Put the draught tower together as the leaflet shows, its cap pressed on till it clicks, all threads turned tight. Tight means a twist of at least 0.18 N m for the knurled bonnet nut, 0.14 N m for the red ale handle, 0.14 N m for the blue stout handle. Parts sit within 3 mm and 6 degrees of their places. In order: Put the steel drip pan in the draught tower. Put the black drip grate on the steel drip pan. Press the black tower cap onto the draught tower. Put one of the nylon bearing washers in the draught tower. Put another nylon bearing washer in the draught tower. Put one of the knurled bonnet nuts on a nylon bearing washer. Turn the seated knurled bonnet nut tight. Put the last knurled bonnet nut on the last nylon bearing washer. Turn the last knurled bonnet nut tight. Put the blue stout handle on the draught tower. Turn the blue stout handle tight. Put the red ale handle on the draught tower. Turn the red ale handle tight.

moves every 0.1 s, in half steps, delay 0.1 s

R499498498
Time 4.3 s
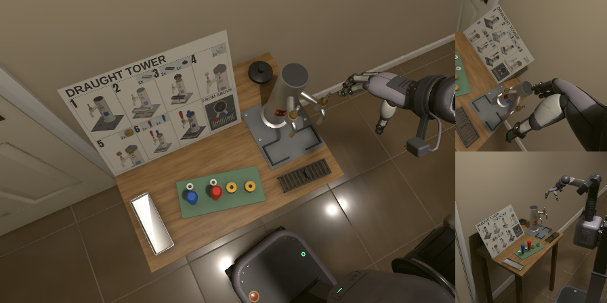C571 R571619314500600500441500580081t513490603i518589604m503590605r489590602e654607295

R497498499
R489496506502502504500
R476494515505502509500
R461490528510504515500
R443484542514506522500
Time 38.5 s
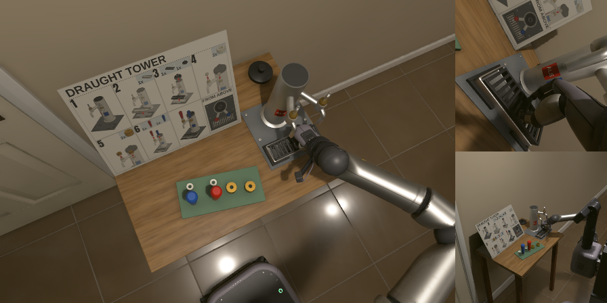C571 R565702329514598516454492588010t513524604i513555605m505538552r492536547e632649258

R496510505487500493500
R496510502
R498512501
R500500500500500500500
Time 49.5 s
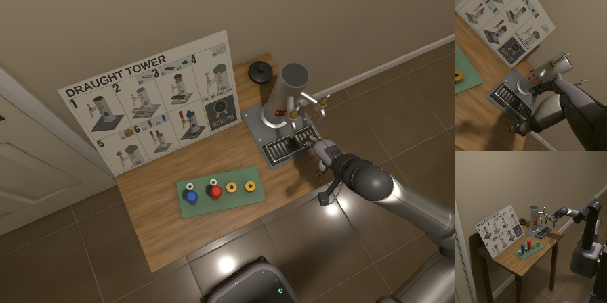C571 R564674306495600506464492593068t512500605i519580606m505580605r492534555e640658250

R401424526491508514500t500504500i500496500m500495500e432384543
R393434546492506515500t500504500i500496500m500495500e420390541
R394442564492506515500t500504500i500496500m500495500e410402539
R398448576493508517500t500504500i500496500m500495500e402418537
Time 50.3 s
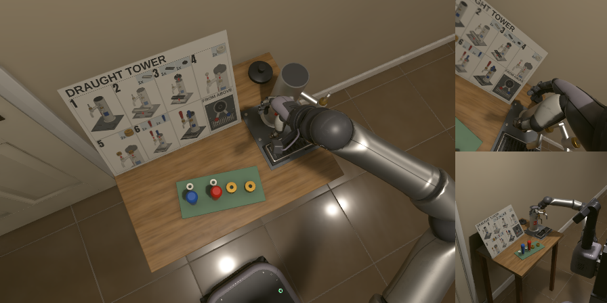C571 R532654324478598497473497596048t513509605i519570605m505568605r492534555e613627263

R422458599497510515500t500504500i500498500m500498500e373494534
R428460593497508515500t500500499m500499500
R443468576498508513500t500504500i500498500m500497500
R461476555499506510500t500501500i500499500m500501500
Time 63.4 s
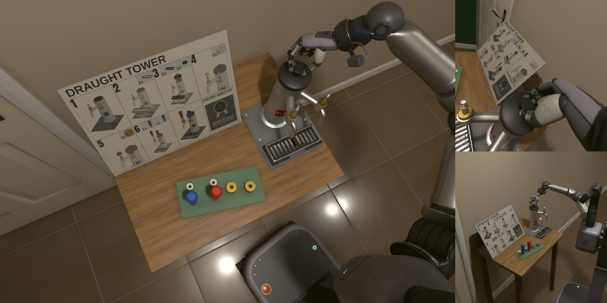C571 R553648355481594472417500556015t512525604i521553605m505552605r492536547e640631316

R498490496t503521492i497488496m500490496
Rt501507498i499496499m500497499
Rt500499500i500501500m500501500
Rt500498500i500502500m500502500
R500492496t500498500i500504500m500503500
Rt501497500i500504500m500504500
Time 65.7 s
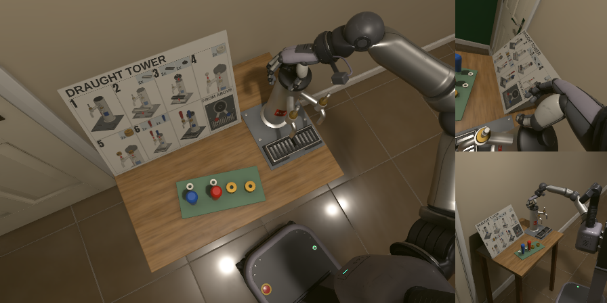C571 R540648342489596475409500541033t512516604i520562606m505562605r492534555e632629316

R423590408514462497500
R426594408514462497500
R428594409515462499500
R429596411515462499500
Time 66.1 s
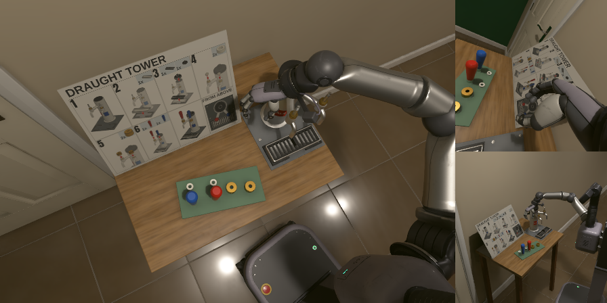C571 R527663328496598482402500520033t512516604i519562606m505562605r492534555e624631318

R431596410513462500500e435530501
R432598412513462500500i500499500e427536499
R432598412514462501500t500501500e425538495
R434596415515464503500e422536490
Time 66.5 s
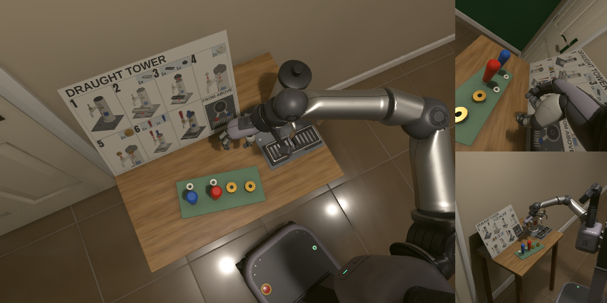C571 R516679314501599490400500498033t512516604i519562606m505562605r492534555e613635318

R441586425514468504500i501500500e433536489
R453574439511472503500
R468552458508480502500
R481532474505486502500
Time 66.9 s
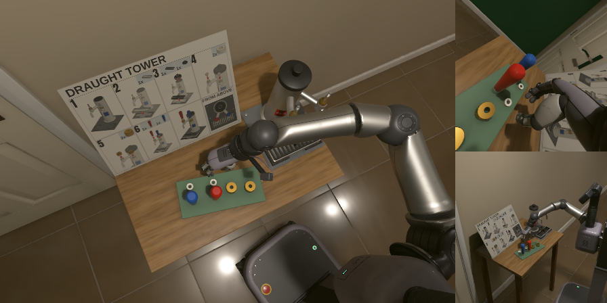C571 R506694301501600498402500479032t512517604i520561606m505562605r492534555e601641316

hold
hold
hold
R501500497
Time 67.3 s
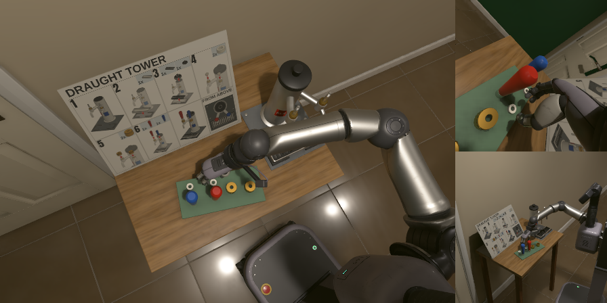C571 R503698298500600500404500473032t512517604i520561606m505562605r492534555e598643315

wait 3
R499506498
R498516496
R499528494
R499538494
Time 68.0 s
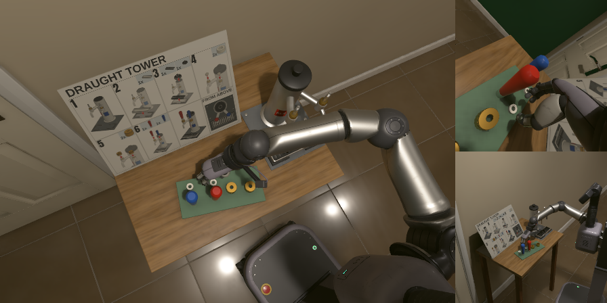C571 R503699298500600500404500473032t512517604i520561606m505562605r492534555e598644315

R499542494
R500540496
R501534497
R501526497t500503500i500495500m500496500
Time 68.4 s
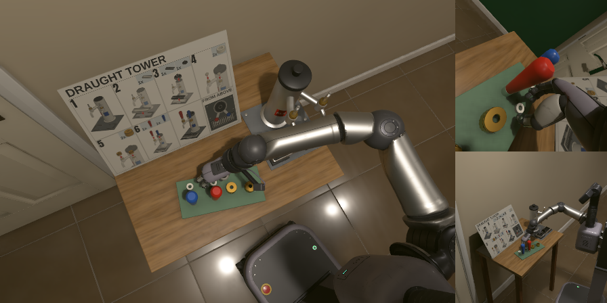C571 R503706298500600500404500473032t512517604i520561606m505562605r492534555e597646315

R499516498t500511500i500494500m500489500
R499508498i500494500
Rt500504500i500494500m500495500
Rt500503500i499494500m500497500
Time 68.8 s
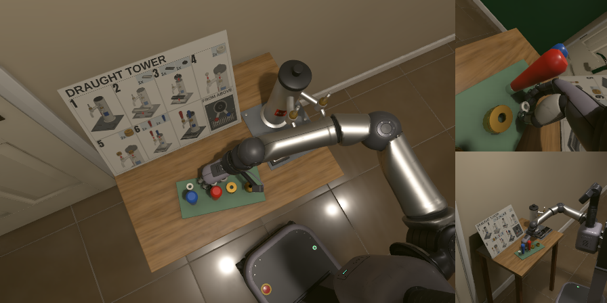C571 R503709297500600500404500473018t512524604i521557606m505554605r492534555e596647315

Rt500501499i499497499m500498499
Rt501507498i499496498m500496498r500500498
Rt501510497i499494498m500494498
Rr500500497
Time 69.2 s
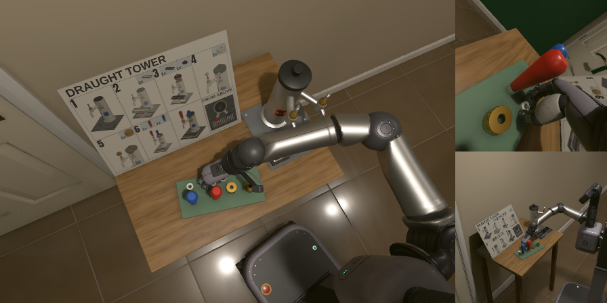C571 R503709297499600500404499473016t513525604i520554605m505553605r492534555e596647315

Rm500494498
Ri499496499m500493498r500500498
Rt500509498r500500498
Rr500500498
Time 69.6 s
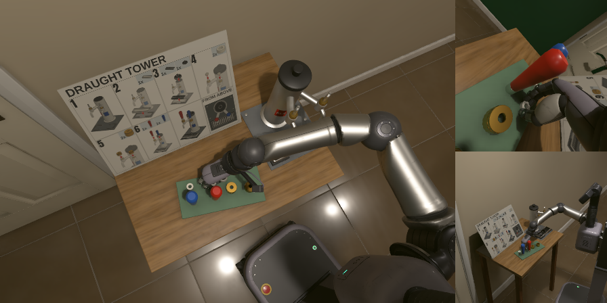C571 R503709297499600500404500473013t513527604i520552605m505553605r492534552e596647315

hold
Ri500496499r500500498
hold
hold
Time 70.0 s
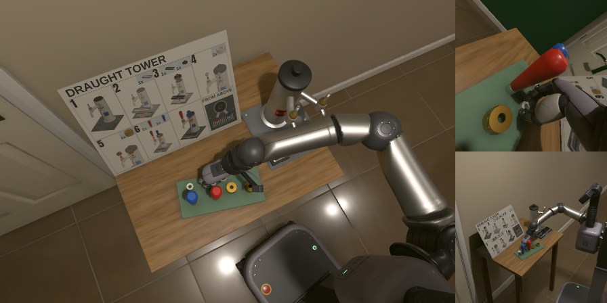C571 R503709297499600500404499473013t513527604i520551605m506552605r492534549e596647315

R502490499m499493497r500501498
R504478498e505494502
R509456504t500508498i499498499m500494498e514486504
R519438510500502500500t499506498m500495498r500501499e529474507
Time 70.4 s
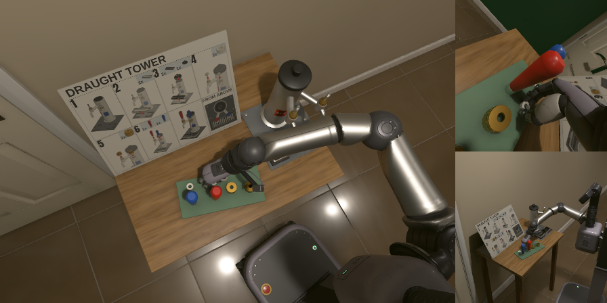C571 R503707298500600500404500473013t513526604i520551605m505552605r492535547e597647315

R541420521500504500500e550462512
R564406529500506500500e572456516
R582398533500506500500i500499500r500501500e591454517
R591396535500506500500t500508498i500498500e598458513
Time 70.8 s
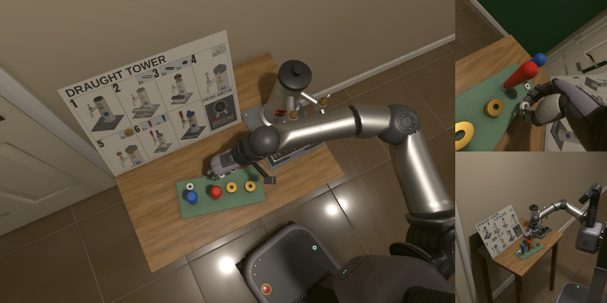C571 R510694301500600500403500475014t512526604i519551605m505552605r492536547e604642317

R597396532501506497500t500509497m500494498e602462509
R598398531501506497500t500510497i500496499
R599398528499506498500
R601398527499506498500t500510497m500492497
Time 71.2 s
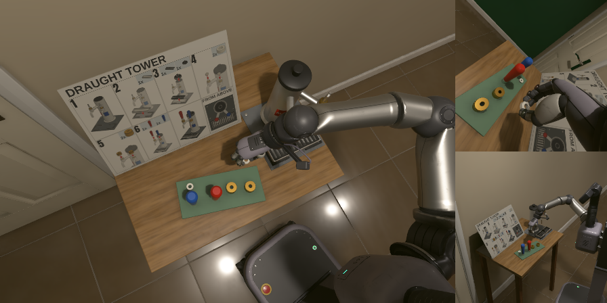C571 R526678307500600500402500479013t513526604i520551605m505552606r492536547e620635319

R602400529499506498500
R601400532499506498500
R601404536500506500500e583498485
R601408543500506500500
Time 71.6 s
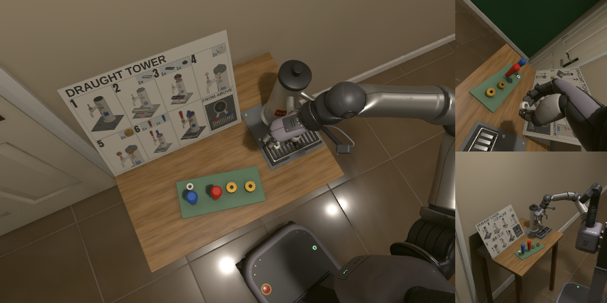C571 R543661312500600500402500482013t512526604i520551605m506552606r492536547e636631317

R600422560500508500500
R598436577501508497500
R589456589
R578470594499506498500
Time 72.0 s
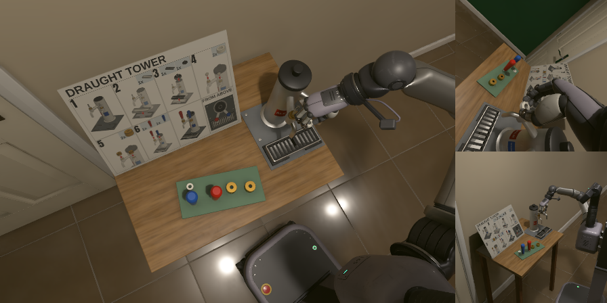C571 R559649323499600500401500487013t512526604i520551605m506552606r492536547e648632314

R562484585
R547490570499504498500
R531494549
R520496533502502499500e499506503
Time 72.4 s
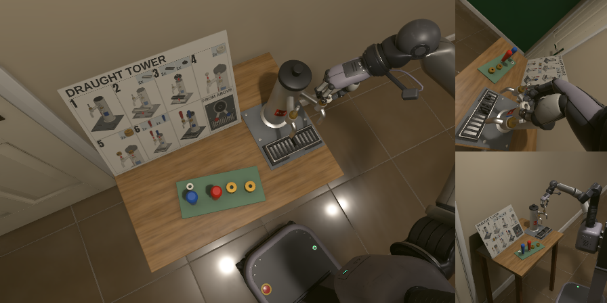C571 R570646337500600499401500489013t512526604i520551605m506552606r492536547e652634313

R510498519e499508503
R506498511
hold
Rt501510498m499492497
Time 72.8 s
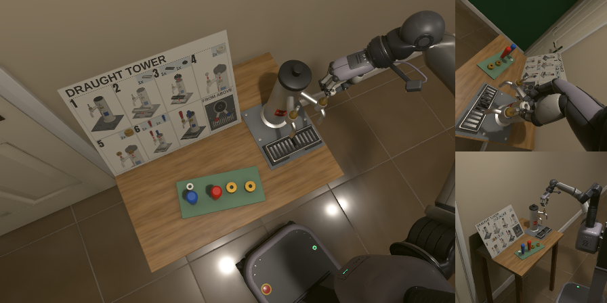C571 R572646340500600500401500489013t512526604i520551605m506552606r492536547e652635314

hold
hold
hold
Rt501509497i499497499m500494497
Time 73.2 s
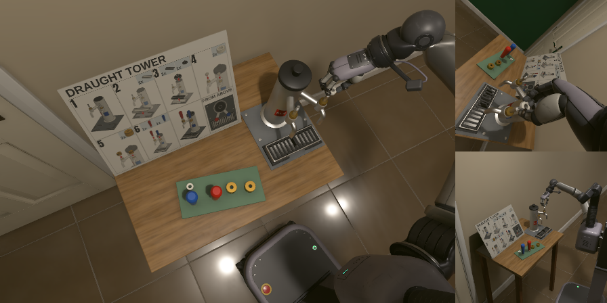C571 R572646340500600500401500489013t513526605i520551605m505552606r492536547e652635314

Rt500508497i499498499
Rt500504499i500499500m500496498
Rt499505499r500499501
Rt500507498m499495498
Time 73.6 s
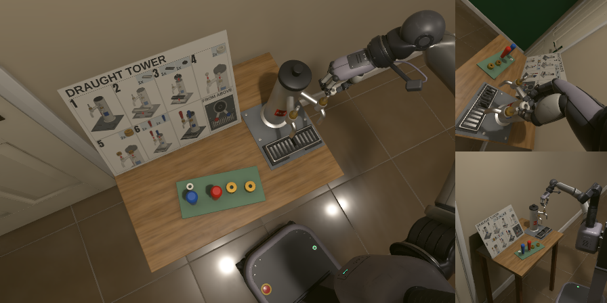C571 R572646340500600500401500489014t513525604i520551605m506552605r492536547e652635314

Rt500508498
Rt500509498i499498499
hold
Rt499508498
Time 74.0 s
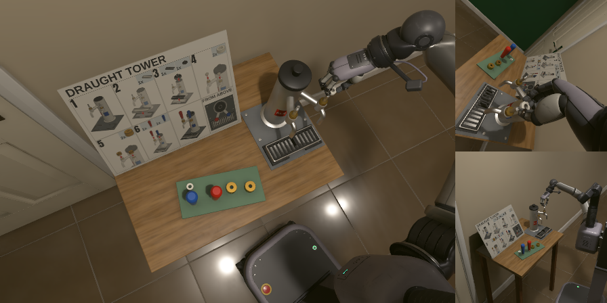C571 R572646340500600500401500489013t513526604i520551605m505552605r492535548e652635314

R499500498
R497502499
R497506499
R497508499
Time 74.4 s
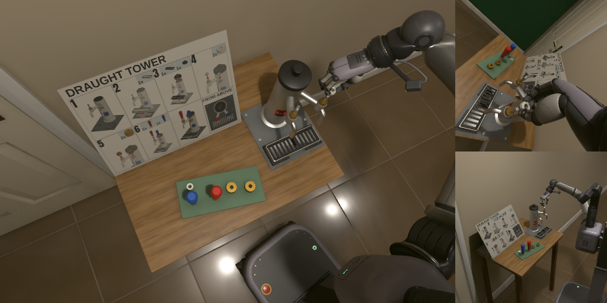C571 R572646341500600500401500489013t513526605i520551605m505552605r492535548e652635314

R499512498
R499512498
R499514498
R499512498
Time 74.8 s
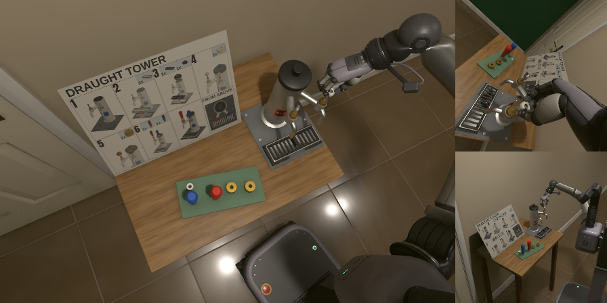C571 R572648341500600500401500489013t513526605i520551605m505552605r492535548e653636314

R499512498
R499512498
R499514498
R499514498
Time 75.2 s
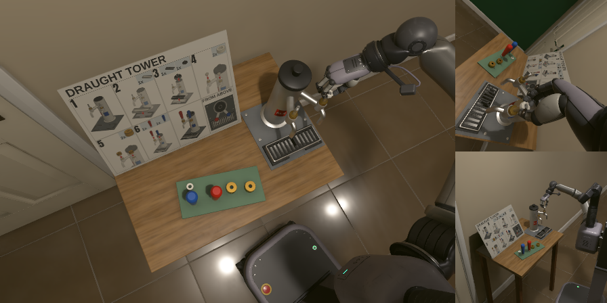C571 R572650341500600500401500489013t513526605i520551605m505552605r492535548e654636314

R499512498
R499498498
Rt499509497i500497499m500494498r500501500
Rr500501499
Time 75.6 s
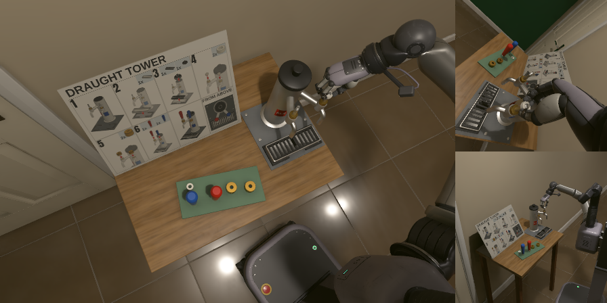C571 R572651341500600500401500490013t513526604i520551605m505552605r492535548e654637314

hold
Rm500493498
hold
Rt500508498
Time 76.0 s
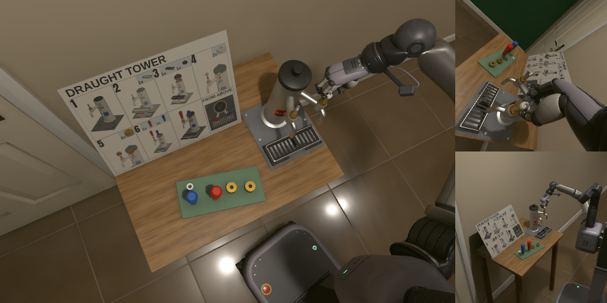C571 R572651341500600500401500489013t512526604i520551605m505552606r492536547e654637314

Ri500498500m500494497
R501494497
hold
R503494496m500494498
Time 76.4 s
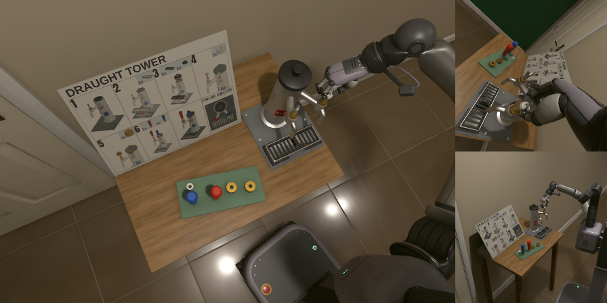C571 R572651341500600500401500489013t512526604i520551605m505552606r492536547e654637314

hold
hold
R498498496t500507498r500499501
Rt500506499
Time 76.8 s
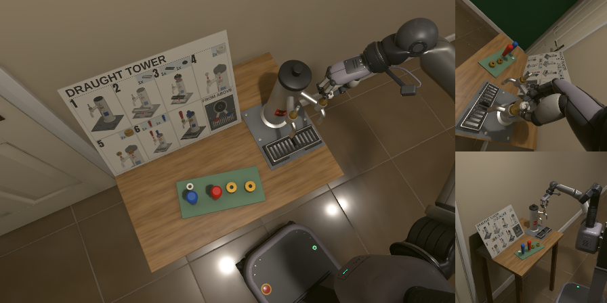C571 R572650340500600500401500489013t512526604i520551605m505552606r492536547e654637314

Rm500494498r500499502
Ri499499500
Rt500506499m500495498
Rt500505499i499500500m500496498r500500501
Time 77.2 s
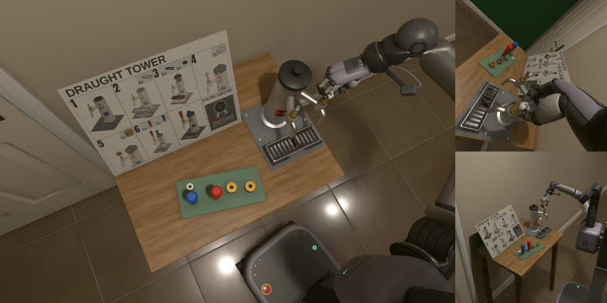C571 R572650340500600500401500489014t512525605i520551605m506552606r492535549e654637314

Rr500500501
Rt500504499r500500502
Rt500503499m499497499r500499502
R497500499t500502499r500499502
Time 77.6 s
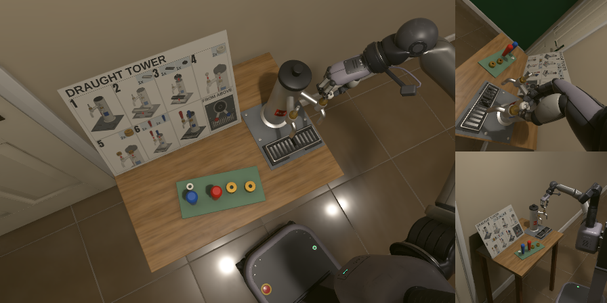C571 R572650340500600500401500489014t512525605i520551605m506552606r492535550e654637314

Rr500499502
R497504499t500505499m500496499
R497506499t500507498r500501500
R499510498t500509498i500498499m500495498r500501498
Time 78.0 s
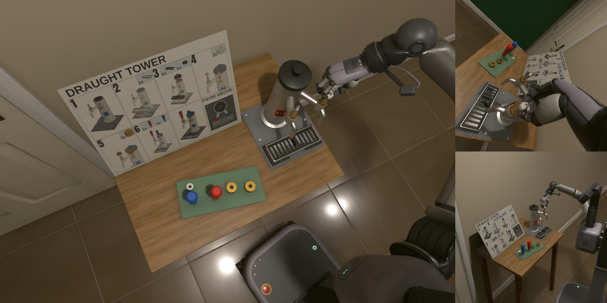C571 R572651340500600500401500489014t513525605i519551605m505552606r492534552e654637314

R499512498
R499512498t500507498r500500498
R499512498r500500498
R499512498
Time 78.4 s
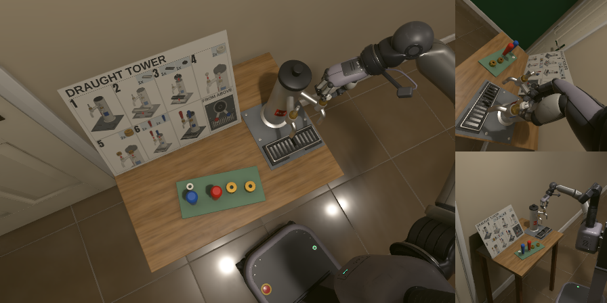C571 R572653340500600500401500489013t513526604i520551605m505552606r492535550e655637314

R499512498
R499512498t500508498m500494498r500501499
R499512498t500509498
R499512498i500497499m500494497r500501499
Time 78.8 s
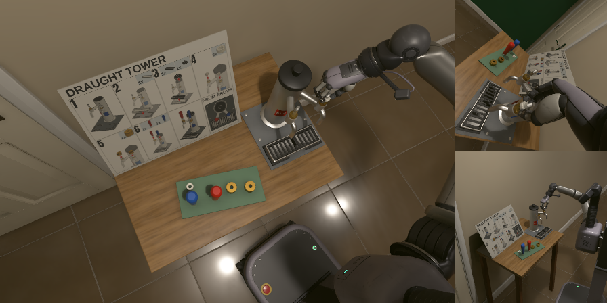C571 R572655341500600500401500489013t513526604i520551605m505552606r492536548e655638314

R499512498
R499512498
R499510498t500507498i499499500
hold
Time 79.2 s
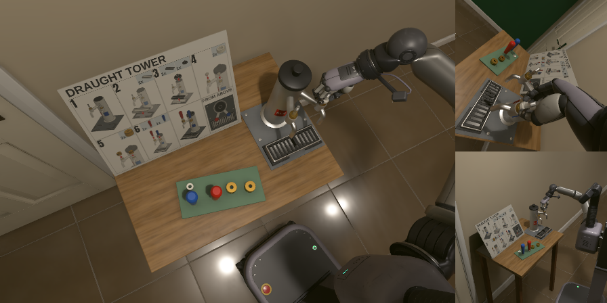C571 R572657341500600500401500489013t513526605i520550605m505552605r492536548e656639314

Rm500495498
R499502498
Rt500508498i500498499
Rt500510497i500497499m499494498
hold
Rt500505499i500499500m500497499
R499500498t500499500i500501500m501500500
Rt500498500i500502500m501502500
Rt500497500i500503500m500503500
R499492498t500496500i500504500m500504500
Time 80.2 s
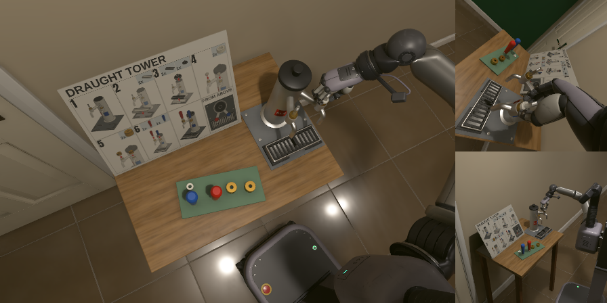C571 R572658340500600500401500489016t513524604i520552605m506553606r492536548e656639314

R498480496t500491500i500509500m500509500r500499502
R498460496i500510500m500509500r500499504
R498440496r500499504
R499442498t500497500r500499505
